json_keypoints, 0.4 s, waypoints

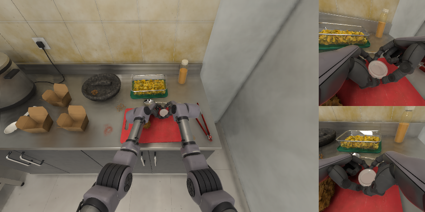R 722 -41 41, 0 57 -82, 99 -10 -7, 37, tips 15 10 124, 23 80 126, 5 43 75, -11 40 66, -27 38 60. L 725 -17 23, 0 -71 -71, -100 -1 0, 26, tips 15 -16 124, 23 -70 126, 5 -45 63, -12 -43 56, -28 -40 51. Base. Head 0 52. Camera 236 0 717, 62 0 -78, 0 -100 0
{"right": {"points": [722.0, -109.1, 139.3, 693.7, -37.6, 42.9, 750.0, -43.5, 38.7], "thumb": [15.4, 9.8, 124.5], "index": [23.4, 79.6, 125.7], "middle": [5.0, 43.5, 74.6], "ring": [-11.3, 40.1, 66.4], "little": [-27.0, 37.5, 59.9]}, "left": {"points": [724.7, 67.6, 107.4, 702.0, -17.4, 22.6, 748.0, -17.2, 22.5], "thumb": [15.5, -16.3, 124.4], "index": [22.5, -69.7, 125.7], "middle": [5.0, -45.0, 62.7], "ring": [-11.8, -42.9, 55.6], "little": [-27.7, -39.9, 50.7]}, "base": [0.0, 0.0, 0.000], "head": [0.000, 0.900]}

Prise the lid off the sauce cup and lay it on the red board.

{"right": {"points": [721.8, -108.5, 139.1, 702.0, -38.0, 42.1, 741.0, -42.0, 39.1], "thumb": [16.3, 26.1, 123.0], "index": [22.4, 62.8, 123.2], "middle": [5.0, 43.5, 72.1], "ring": [-11.3, 40.1, 63.9], "little": [-27.0, 37.5, 57.9]}, "left": {"points": [724.6, 67.1, 107.3, 709.7, -17.7, 22.4, 740.0, -17.6, 22.4], "thumb": [16.4, -34.9, 120.9], "index": [21.5, -53.7, 121.7], "ring": [-11.6, -42.2, 56.1], "little": [-27.4, -39.7, 50.9]}}
